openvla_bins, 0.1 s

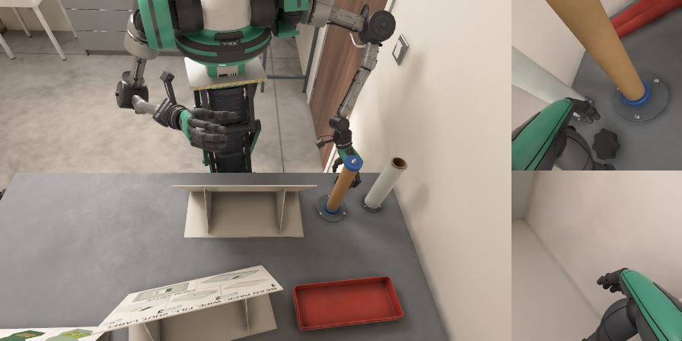R -67 -111 704, 99 5 -13, -14 49 -86, 96, tips 15 -12 123, 21 106 124, 4 106 125, -13 107 122, -28 104 102. L 337 28 1163, -3 60 80, -57 -67 48, 72, tips 15 -3 124, 24 -90 125, 7 -92 125, -10 -41 60, -22 -40 54. Base. Camera 987, 4 -60 -80

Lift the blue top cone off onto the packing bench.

128 128 128 128 128 128 255 128 128 128 128 128 128 128 128 128 128 128 128 128 128 128 129 117 114 119 129 122 236 128 128 128 128 128 128 128 129 128 128 127 129 128 128 128 128 128 128
